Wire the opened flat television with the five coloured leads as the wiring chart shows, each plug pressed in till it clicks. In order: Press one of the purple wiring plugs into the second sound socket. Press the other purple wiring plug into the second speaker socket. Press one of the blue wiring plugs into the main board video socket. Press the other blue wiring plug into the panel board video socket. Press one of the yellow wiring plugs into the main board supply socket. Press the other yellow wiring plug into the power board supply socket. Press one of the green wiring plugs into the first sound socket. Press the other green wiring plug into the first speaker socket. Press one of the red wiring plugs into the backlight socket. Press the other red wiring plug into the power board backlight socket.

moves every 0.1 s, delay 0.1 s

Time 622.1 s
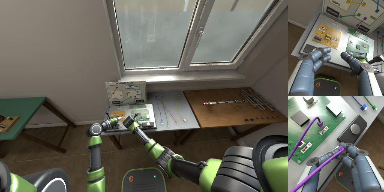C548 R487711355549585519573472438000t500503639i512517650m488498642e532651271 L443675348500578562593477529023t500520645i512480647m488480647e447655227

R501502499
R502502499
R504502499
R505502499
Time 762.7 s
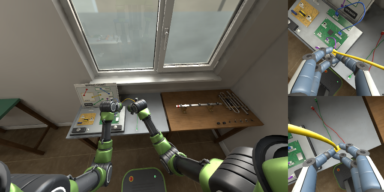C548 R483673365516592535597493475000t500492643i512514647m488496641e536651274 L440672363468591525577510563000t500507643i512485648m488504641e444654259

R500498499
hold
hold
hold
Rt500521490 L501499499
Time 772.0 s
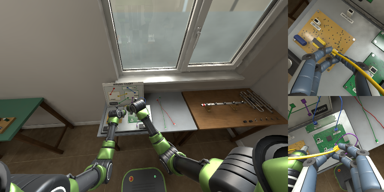C548 R483674366516592536596493474000t500490645i512513647m488495641e536651274 L439710374468591527577509563000t500506642i512484648m488504641e444654262

hold
hold
hold
L500506497
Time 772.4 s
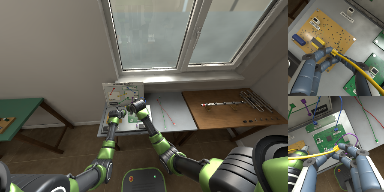C548 R483674366516592536596493474000t500490645i512513647m488495641e536651274 L439711374467591526577509563000t500506641i512484648m488504641e444654262

Lt500484492i500524490m500507496
L500503498t500495498i500507498m500502499
L500501498499501499500t500501500i500499500m500499500
L500499498t500502500i500498500m500498500
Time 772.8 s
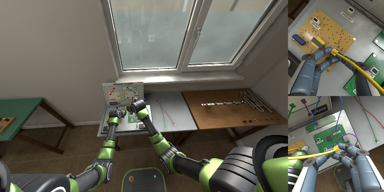C548 R483674366516592536596493474000t500490645i512513647m488495641e536651274 L440711374467591526577509563000t500507642i512483648m488502641e444654262

L499497499t500503500i500497500m500497500
L500495499500501500500t500504500i500497500m500495501
L500496499t500510502i500494499m500482504
Lt500510502i500497498m500481504
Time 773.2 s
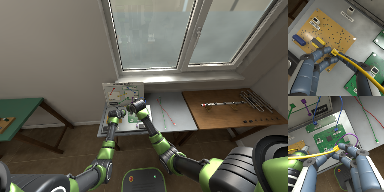C548 R483674365516592536596493474000t500490645i512513647m488495641e536651274 L440710373468591526578509562005t500511642i512479648m488498642e444654261

Lt500509502m500484503
Li500501499m500491502
Lt500503501
Lt500502501m500497501
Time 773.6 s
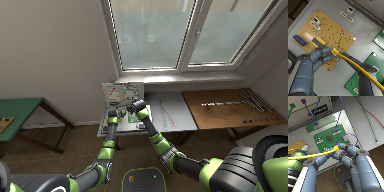C548 R483674365516592536596493474000t500490645i512513647m488495641e536651274 L440710373468591526578509562027t500523645i512478647m488479646e444654261

hold
L500497498
L499488493
L498477486
L496465474
L493459463
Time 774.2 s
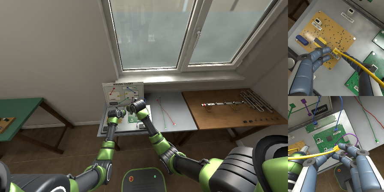C548 R483674365516592536596493474000t500490645i512513647m488495641e536651274 L439707372468591526578509562028t500523645i512478647m488478646e444654260

L487460452499502499500
R499501499 L481464447498504498500
R492507500500502500500 L476468447500508495500
R484516502500505500500 L472470452503512492500
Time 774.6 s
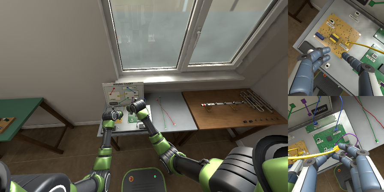C548 R483674366516592536596493474000t500490645i512513647m488495641e536651274 L435694358470592526580509560028t500523645i512478647m488478647e443656245

R474527505500508500500 L473472461507515491500
R468536508500509500500 L475473470511516490500
R466542513501510500500 L479474479515515491500
R467544516501510500500 L481475485517514492500
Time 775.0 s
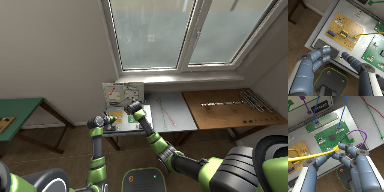C548 R475682368520592534594492466000t500490645i512513647m488495641e531649277 L427686346484592537588496547028t500523645i512478647m488478647e445656236

R471543518501509501500 L483476489518512493500
R475540518501508501500 L486477492517510495500
R480534517501506501500 L488481494515507496500
R485526514 L491485496512505497500
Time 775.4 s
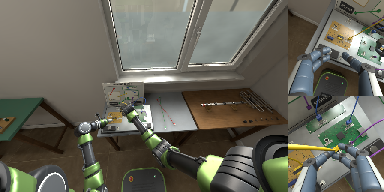C548 R466696373523592532590492457000t500490645i512513647m488495641e524644283 L422678343497584555592482533028t500523645i512478647m488478647e448656233

R491516509 L495490497508503498500
R496508504500501501500
hold
hold
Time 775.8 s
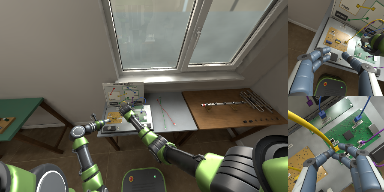C548 R463701376524592532589493455000t500490645i512513647m488495641e522642285 L420675342501579562593477528028t500523645i512478647m488478647e449656232

hold
hold
hold
R502502504500499504500
R503505509499499508500
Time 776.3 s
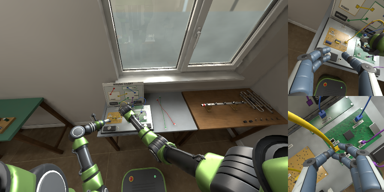C548 R463702376523592532589493455000t500490645i512513647m488495641e522642285 L420675342501579562593477528028t500523645i512478647m488478647e449656232

R505508514498498511500
R504510516498498512500
R504510515499499509500
R502510510
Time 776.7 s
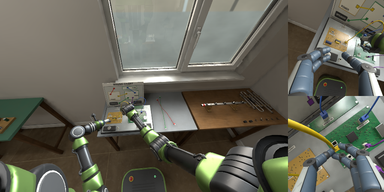C548 R463704381513595530590502456000t500490645i512513647m488495641e524642288 L420675343501579562593477528028t500523645i512478647m488478647e449656232

R502508506500500503500
R502506502
R502504501
R501503501
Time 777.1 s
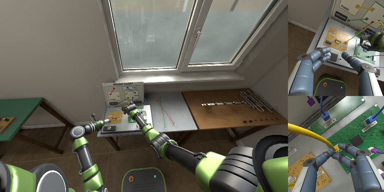C548 R463707383510595530590505456000t500490645i512513647m488495641e524641289 L420675342501579562593477528028t500523645i512478647m488478647e449656232

R500501502
R498500501
R497500499
R498501496
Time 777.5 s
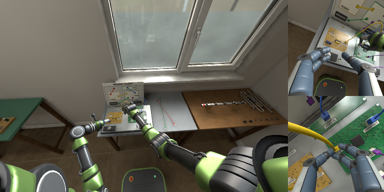C548 R463708383509595530590505456000t500490645i512513647m488495641e524641290 L420675342501579562593477528028t500523645i512478647m488478647e449656232

R500501495
R502500495
R503501496
R505501497
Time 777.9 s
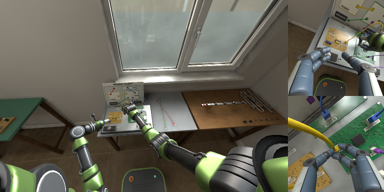C548 R463708383509595530590505456000t500490645i512513647m488495641e524641289 L420675342501579562593477528028t500523645i512478647m488478647e449656232

R505501499
R505501501
R503502503
R501502503
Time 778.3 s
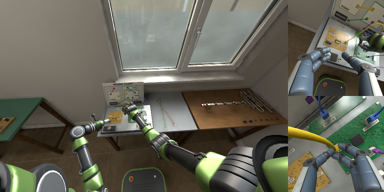C548 R464708382509595530590505456000t500490645i512512646m488495641e525642289 L420675343501579562593477528028t500523645i512478647m488478647e449656232

R499502502
R498502501
R498503499
R498503498
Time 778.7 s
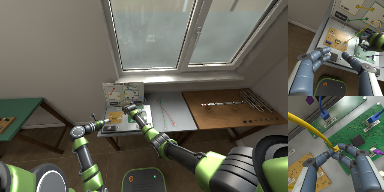C548 R463709384509595530590505456000t500490645i512512646m488495641e523641290 L420675343501579562593477528028t500523645i512478647m488478647e449656233

R499503496
R501503496
R502503496
R503503498
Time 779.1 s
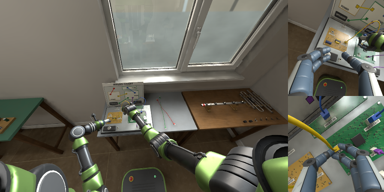C548 R463709383509595530590505456000t500490645i512512646m488494641e524641290 L420675343501579562593477528028t500523645i512478647m488478647e448656232

R503503499
R503504500
R502504500
hold
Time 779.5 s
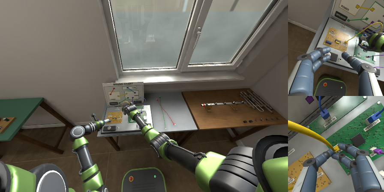C548 R463709383509595530590505456000t500490645i512512646m488494641e524641290 L420675343501579562593477528028t500523645i512478647m488478647e449656232

R501504499
hold
hold
R502505498
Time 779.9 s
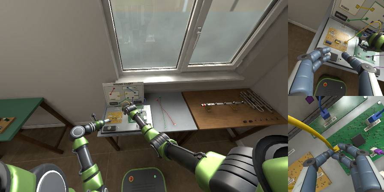C548 R463709383509595530590505456000t500490645i512512646m488494641e524641290 L420675343501579562593477528028t500523645i512478647m488478647e449656233

R502506498
R502507498
R503508498
R503509498
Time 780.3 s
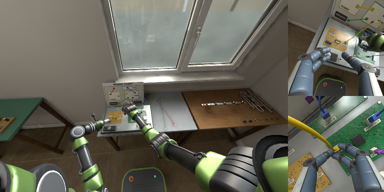C548 R463709383509595530590505456000t500490645i512512646m488494641e524641290 L420675343501579562593477528028t500523645i512478647m488478647e449656233

R503510498
hold
hold
hold
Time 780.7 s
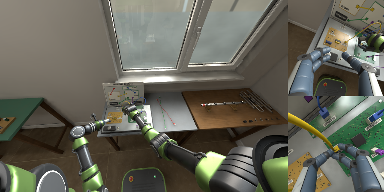C548 R463710383509595531590505456000t500490645i512512646m488494641e524641290 L420675343501579562593477528028t500523645i512478647m488478647e449656233

hold
R502504498t500518492i500474486m500493496
R502502498t500506498i500490497m500498499
R502500498t500499500i500501500m500501500
R502498499t500498500i500502500m500502500
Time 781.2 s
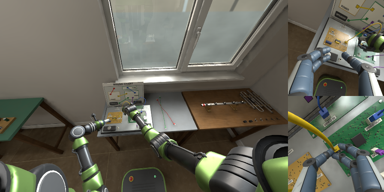C548 R463710383509595530590505456000t500489645i512513646m488495641e524641290 L420675343501579562593477528028t500523645i512478647m488478647e449656233

Rt500497500i500503500m500503500
Rt500496500i500503500m500504500
Rt500489500i500510500m500519503
R501498499t500489500i500507500m500521504
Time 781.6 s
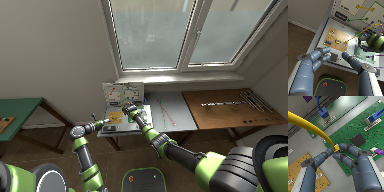C548 R464710383509595530590505456010t500482645i512518647m488502642e524641289 L420675342501579562593477528028t500523645i512478647m488478647e449656232

Rt500494500i500504500m500518504
Rt500499500m500510502
Rm500506501
Rm500503501
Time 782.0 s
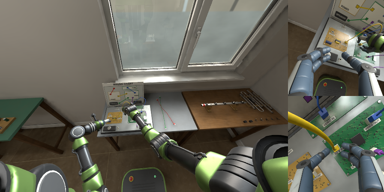C548 R464710383509595530590505456027t500477645i512522647m488520646e524641289 L420675342501579562593477528028t500523645i512478647m488478647e449656232

R501497498m500502501
R502488493
R503477486
R505463474
R507452465
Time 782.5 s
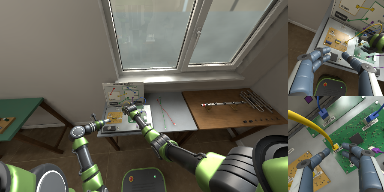C548 R464706380509595530590505456028t500477645i512522647m488522647e526644285 L420675342501579562593477528028t500523645i512478647m488478647e449656232

R513445461503498501500
R519440461507496502500
R526440461510494503500
R531443460512492503500
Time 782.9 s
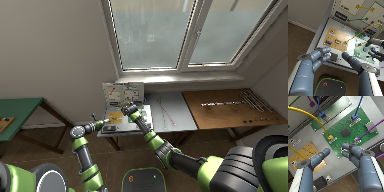C548 R468689369507594534591508459028t500477645i512522647m488522647e534650274 L420675343501579562593477528028t500523645i512478647m488478647e449656232

R539454457512490502500
R547465457513488500500
R558476463512489500500
R566483471511490500500
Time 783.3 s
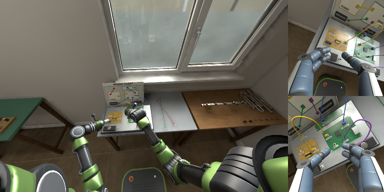C548 R477676359501589545594515469028t500477645i512522647m488522647e543655262 L420675343501579562593477528028t500523645i512478647m488478647e449656232

R572488479509492501500
R573492484509493501500
R570496487508495502500
R565500488507496502500
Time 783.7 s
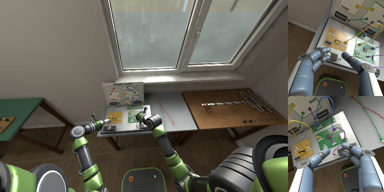C548 R498672351495584554596518480028t500477645i512522647m488522647e555656245 L420675343501579562593477528028t500523645i512478647m488478647e448656233

R554503488506498503500
R543504490505499503500
R527504493504500502500
hold
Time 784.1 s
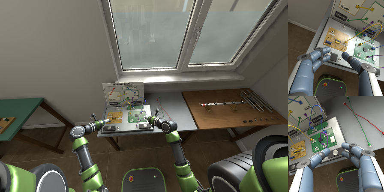C548 R516672348490580560596523485028t500477645i512522647m488522647e558655232 L420675343501579562593477528028t500523645i512478647m488478647e448656233

hold
hold
hold
hold
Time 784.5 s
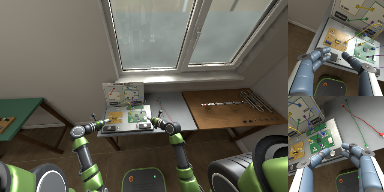C548 R519673348490578561596524485028t500477645i512522647m488522647e558654229 L420675343501579562593477528028t500523645i512478647m488478647e448656233

B500496500
B500486500
L501499499 B500471500
R505500499 B499456500
R507500499 B499446500
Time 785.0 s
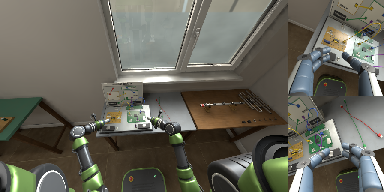C548 R521673348491578561596523485028t500477645i512522647m488522647e563654229 L422676343501579562593476528028t500523645i512478647m488478647e454656233

B499440500
B499439499
B499443499
B500453500
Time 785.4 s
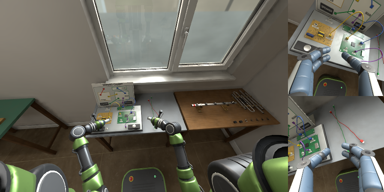C548 R519673347490578561596524485028t500477645i512522647m488522647e559654229 L420675343501579562593477528028t500523645i512478647m488478647e450656233

B500466500
B500481500
hold
hold
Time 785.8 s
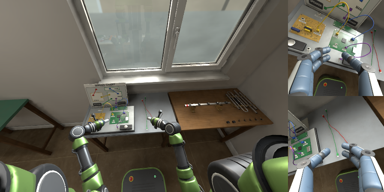C548 R518673347490578561596524485028t500477645i512522647m488522647e556654228 L419675343500579562593477528028t500523645i512478647m488478647e446656233

hold
hold
hold
hold
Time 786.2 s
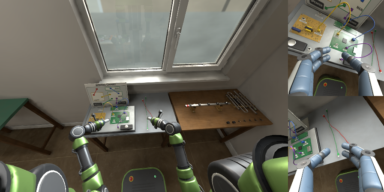C548 R520673348490578561596523485028t500477645i512522647m488522647e559654229 L421675343501579562593477528028t500523645i512478647m488478647e449656233

hold
hold
hold
hold
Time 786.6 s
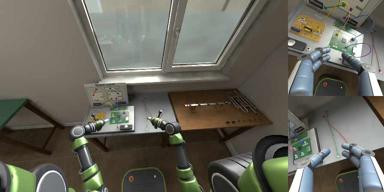C548 R519673347490578561596524485028t500477645i512522647m488522647e558654228 L420675343501579562593477528028t500523645i512478647m488478647e448656233

Rt500493503i500507502m500508502
Rt500476505i500524504m500524504
Rt500461503i500540503m500536503
Rt500461498i500541498m500542498
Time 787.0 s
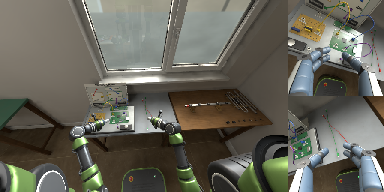C548 R519673347490578561596524485046t500468648i512531649m488531649e558654228 L420675343501579562593477528028t500523645i512478647m488478647e448656233

Rt500471495i500529495
Rm500517496
Rt500493498i500506498
hold
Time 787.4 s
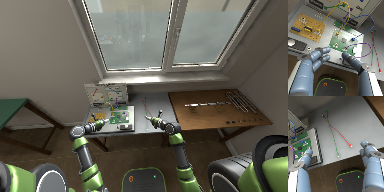C548 R519673347490578561596524485126t500427646i512572647m488572648e558654228 L420675343501579562593477528028t500523645i512478647m488478647e448656233

R500501499t500504500i500496500m500497500
R497509501497498499500t500512500i500488500m500488500
R493520503493497498500t500511500i500488500
R489534507488495497500t500511499i500489499m500491499
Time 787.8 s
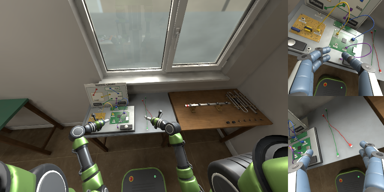C548 R519675348490580559596522486110t500435646i512563647m488563648e557655230 L420675343501579562593477528028t500523645i512478647m488478647e448656233

R485544509484493496500t500511499i500489499m500491499
R484549509481492495500t500511500i500488500m500490500
R483549507480491494500t500512500i500487500m500489500
R484546505479491494500t500513496i500487494m500488499
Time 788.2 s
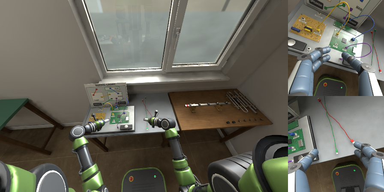C548 R514688350490588546598517489088t500447645i512551646m488554647e556656238 L420675343501579562593477528028t500523645i512478647m488478647e448656233

R484543503479491493500t500512492i500488490m500489495
R485539502479491493500t500513485i500487486m500488490
R487535501480491493500t500512488i500489490m500487486
R489529500481492494500t500511492i500489494m500489489
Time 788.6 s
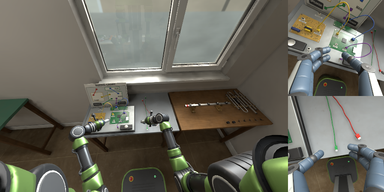C548 R510702351494597524600507496054t500464634i512533634m488537640e553656252 L420675343501579562593477528028t500523645i512478647m488478647e448656232

R490524498482492495500t500511497i500491498m500490494
R492518498485494495500t500506499i500494499m500491498
R494513497488495496500t500505500i500495500m500494499
R497507498492497497500t500505500i500496500m500494499
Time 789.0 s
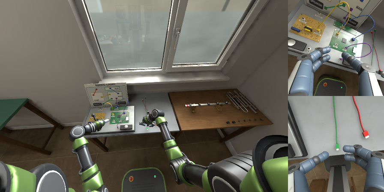C548 R506710350499600504600501504030t500476629i512522631m488524631e549655265 L420675343501579562593477528028t500523645i512478647m488478647e448656232

Rt500502499i500498499m500498499
Rt500507497i500494498m500494498
R500500499t500502499i500498499m500499499
Rt500505498i500496499m500497499
